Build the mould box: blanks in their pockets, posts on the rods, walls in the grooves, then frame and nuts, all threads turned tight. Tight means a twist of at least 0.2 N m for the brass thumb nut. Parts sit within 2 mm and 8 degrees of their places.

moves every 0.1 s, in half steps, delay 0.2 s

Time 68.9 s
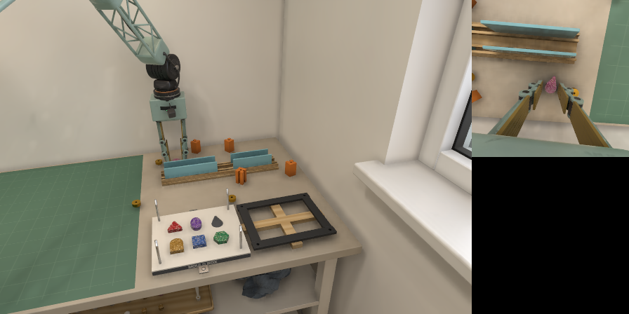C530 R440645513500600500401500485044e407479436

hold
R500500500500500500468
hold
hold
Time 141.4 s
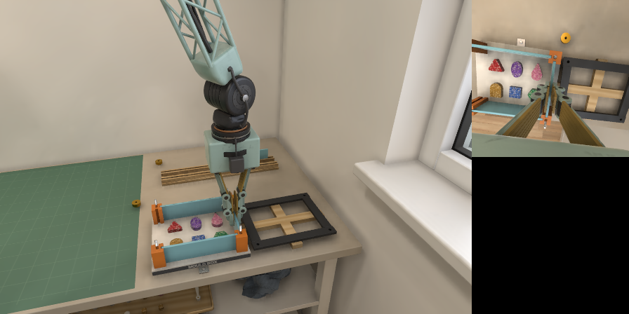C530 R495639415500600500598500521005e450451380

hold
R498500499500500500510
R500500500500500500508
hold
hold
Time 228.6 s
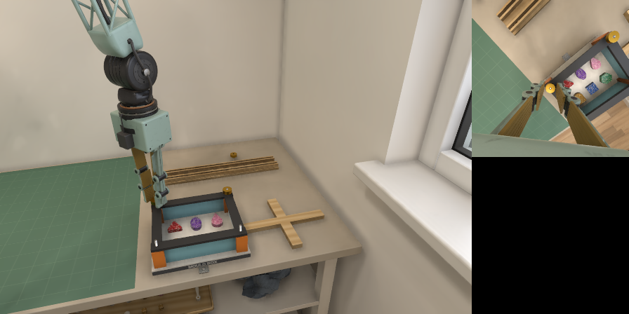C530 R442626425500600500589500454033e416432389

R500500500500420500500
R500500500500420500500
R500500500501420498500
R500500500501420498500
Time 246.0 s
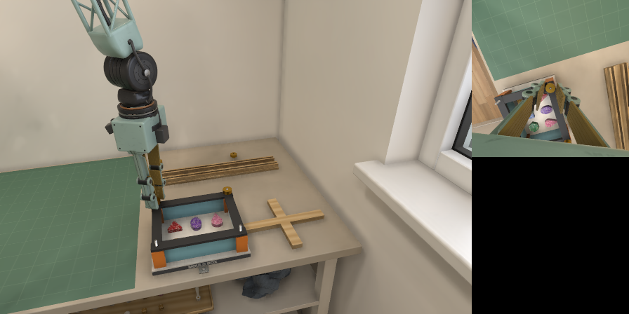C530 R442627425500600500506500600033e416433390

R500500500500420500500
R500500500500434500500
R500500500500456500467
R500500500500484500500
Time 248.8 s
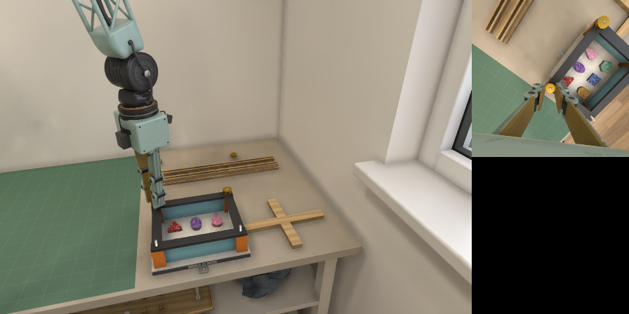C530 R442627425500600500554501416025e416433389

R500500500500580500500
R500500500503580499500
R500500500502580501500
R500500500500582500500
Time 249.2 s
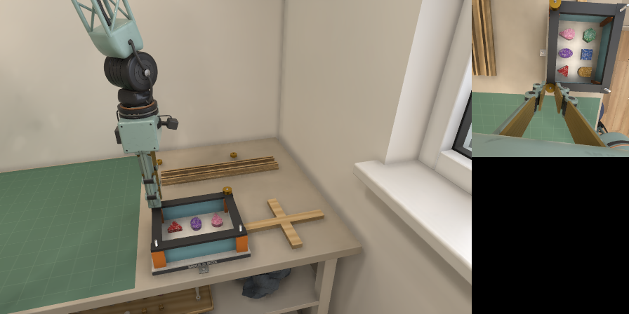C530 R442627425500600500498500400024e416433390

R500500500500584500500
R500500500500584500500
R500500500500582500500
R500500500500582500500
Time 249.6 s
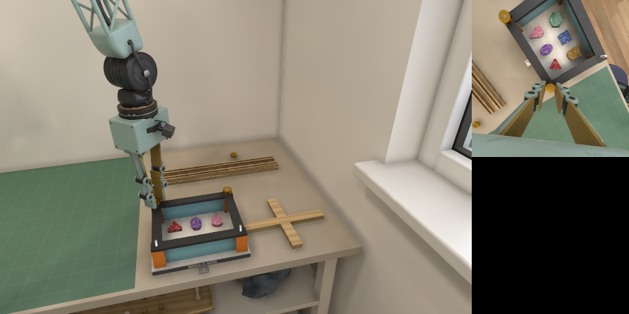C530 R442627425500600500441500419026e416433390

R500500500500582500500
R500500500500580500500
R500500500500580500500
R500500500500580500500
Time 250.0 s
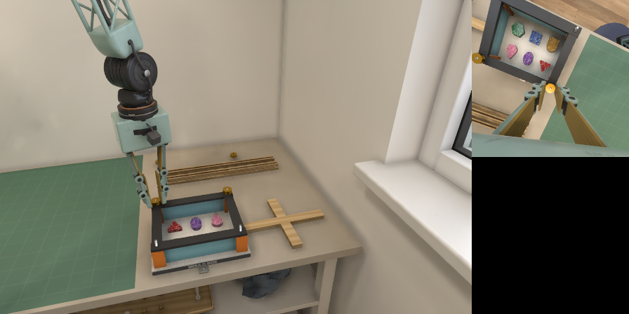C530 R442627425500600500405500468026e416433390

R500500500500562500500
R500500500500540500500
R500500500500520500500
hold
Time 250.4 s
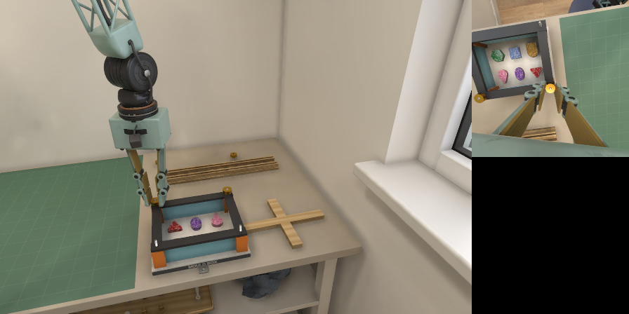C530 R442627425500600500401500514025e416433390

hold
R500500500500522500500
R500500500500542500500
R500500500500540500500
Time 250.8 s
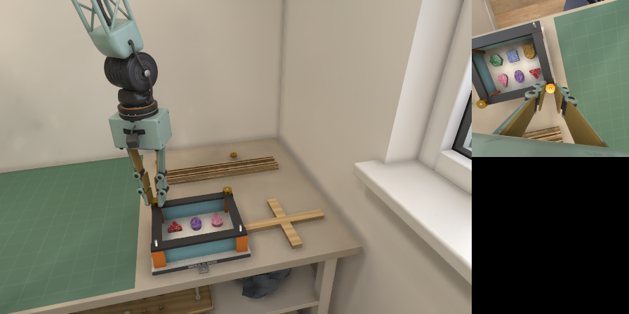C530 R442627425500600500402500522024e416433390

R500500500500526500500
hold
R500500500500506500500
hold
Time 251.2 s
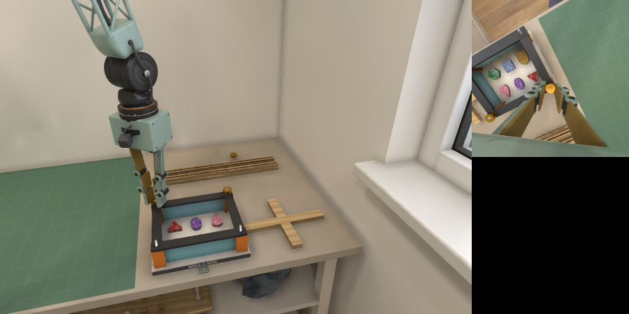C530 R442627425500600500408500540025e416433390

hold
R500500500500502500510
R500500500500502500508
hold
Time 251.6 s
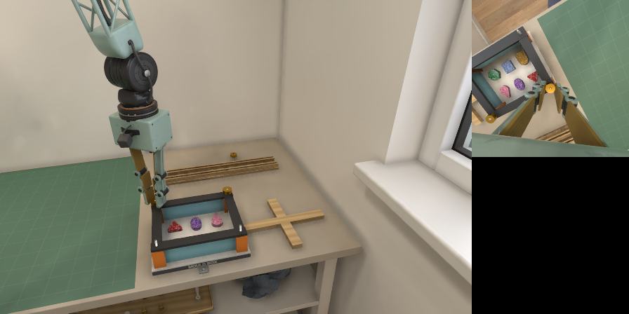C530 R442627425500600500409500541026e416433390

hold
hold
hold
R500486500
R499472502500498500500
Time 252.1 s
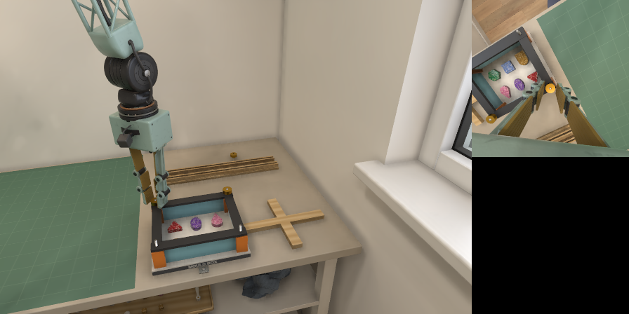C530 R442627425500600500409500542034e416433390

R498464510500492500500
R496466520500484500505
R493482538500472500500
R489498556500458500500
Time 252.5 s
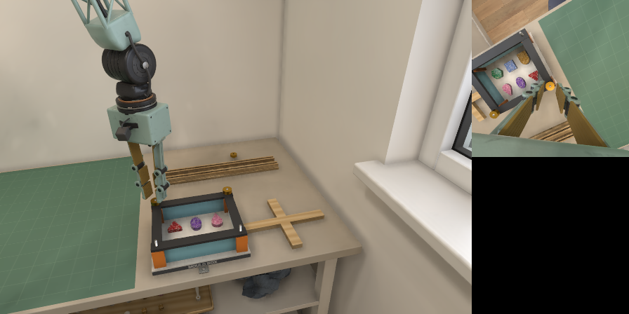C530 R441621426500600500407500538034e412428386

R486512574500444500500
R481512585500436500500
R480512589500432500500
R482514590502432501500
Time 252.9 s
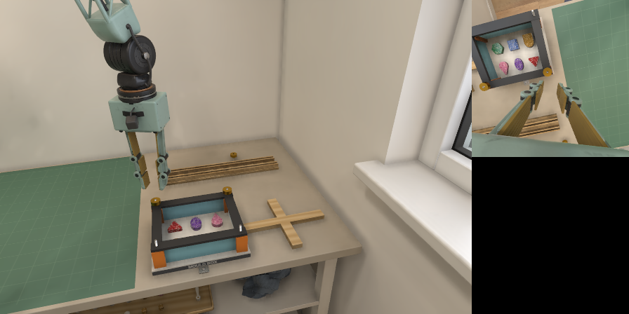C530 R439621439500600500400500503039e408433395

R482514590504432502500
R482514590504430502500
R480514589504430502500
R482512590504432500500
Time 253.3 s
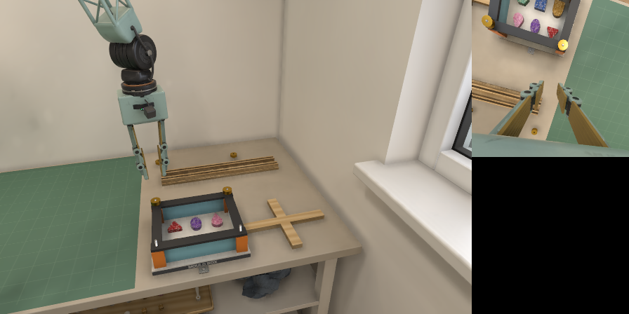C530 R435623459500600499412499453039e405440406

R482514590504432500500
R482514590504432500500
R482514588504432502500
R482512590504432502500
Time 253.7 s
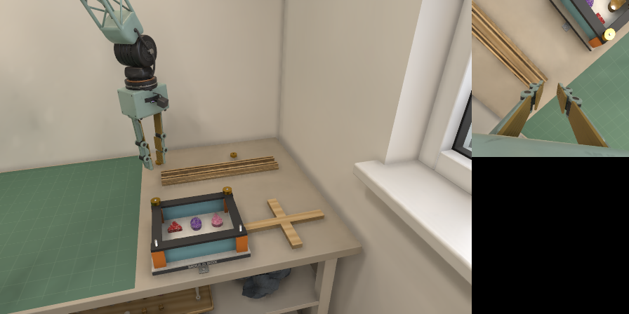C530 R430626478500600498448499415039e401449416

R482514590504432500500
R481514587504434500500
R484512578504442500500
R487514566504450500500
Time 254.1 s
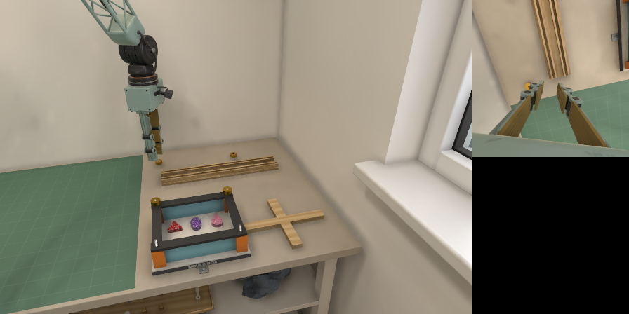C530 R426629498500600498497498400039e397459426

R489526545504464500500
R495542528504478500500
R499544513
R500532504
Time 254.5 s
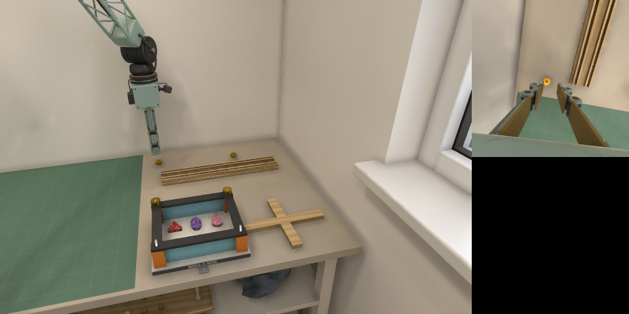C530 R423634511500600499531499405039e396467433

R500516500
R501506498502500501500
hold
hold
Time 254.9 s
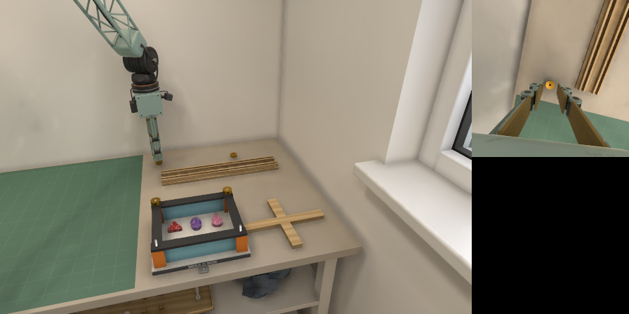C530 R423640512500600500533500406039e397470434

hold
hold
R501510503500504500500
R503520503500508500500
R501528503
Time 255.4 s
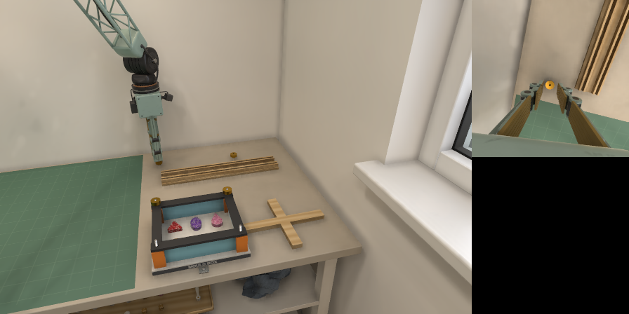C530 R424640512500600500533500405039e397470435

R499526502
R499516502
hold
R501498498
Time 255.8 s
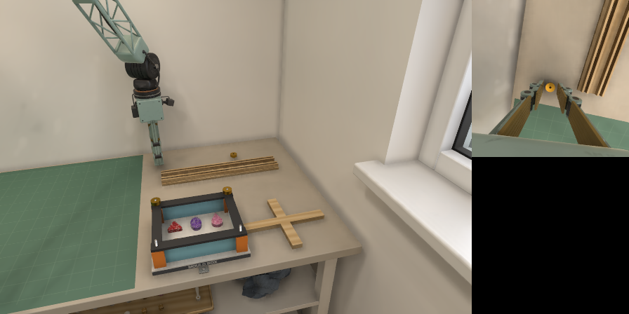C530 R424645512500600500530500404039e397474437

R501498498500500500461
R500500500
hold
hold
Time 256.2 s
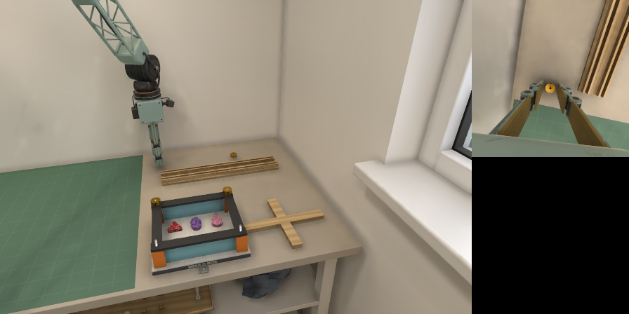C530 R424645512500600500530500404033e398474436

hold
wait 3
R500488500
R502472496500498500500
R503462484500488500500
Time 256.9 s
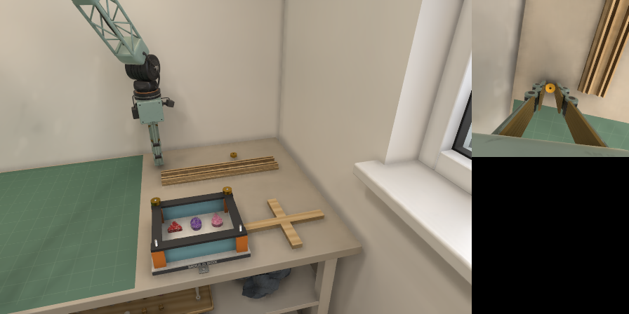C530 R424645512500600500530500404026e397473436

R507462468500476500500
R513468445500460500500
R516474426497446501500
R517480414497438501500
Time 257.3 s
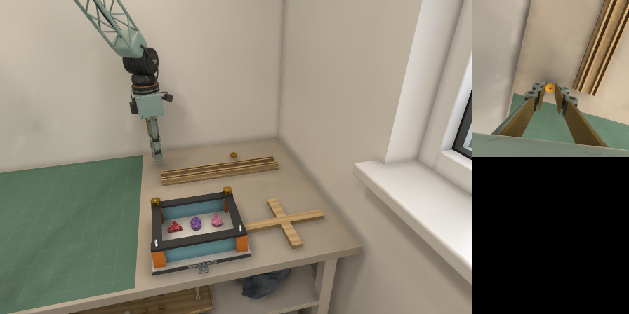C530 R425638507500600501542501409026e398464430

R518480410496432500500
R521478405496430500500
R521476405496428500500
R521476405496428500500
